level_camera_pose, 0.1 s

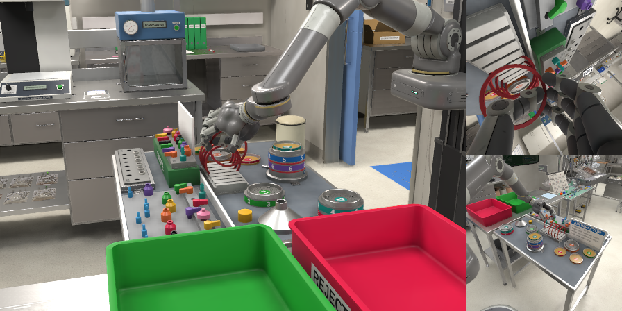R -58 393 1406, -52 54 66, -80 -58 -16, 1, tips 0 -11 175, 30 5 176, 0 13 179, -30 4 176. Base. Camera 539, 0 30 95, 100 1 0
R485598602448554566420442484001t500500500i500500500m500500500r500500500 B500500500

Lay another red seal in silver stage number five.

R489594603449565556418444491000t500507497i500501500m500491497r500501500
